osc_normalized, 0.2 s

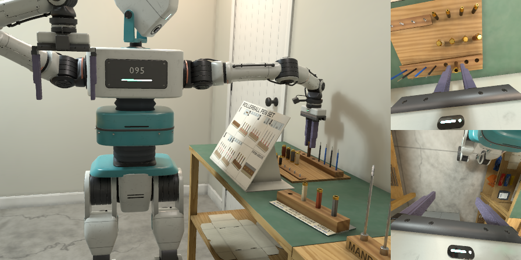R 350 -200 351, 0 0 -100, 0 100 0, 128. L -74 771 88, 0 0 -100, -100 -7 0, 29. Base. Camera 1437 -66 486, -96 20 -21, 20 98 3

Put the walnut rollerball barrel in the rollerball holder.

[0.000, 0.000, 0.000, 0.000, 0.000, 0.000, -1.00, 0.005, -0.003, 0.003, 0.000, 0.000, 0.000, 0.99, 0.000, 0.000, 0.000]
